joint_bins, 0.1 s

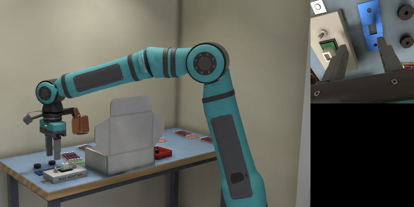R joints 2 11 96 0 73 124, 759 -30 69, 0 0 -100, 81 -59 0, 48. Camera 77 1273 498, 23 -96 -17, -97 -24 2

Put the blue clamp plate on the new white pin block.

129 130 128 128 126 127 111
